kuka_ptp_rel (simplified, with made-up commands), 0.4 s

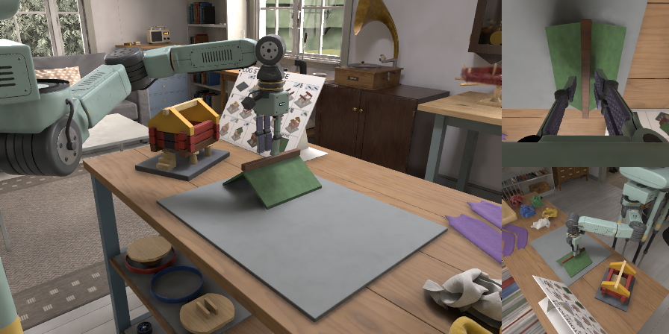R joints -46 103 82 94 77 97 130, 752 -19 928, 1 0 -100, -2 100 0, 30. Torso joints 618. Base. Camera 112 -749 1253, 58 73 -37, 78 -62 0

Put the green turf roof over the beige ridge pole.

PTP_REL {A1 0.05, A2 -1.43, A3 1.75, A4 0.68, A5 1.46, A6 -1.23, A7 -0.20}
GRIP(30.8)
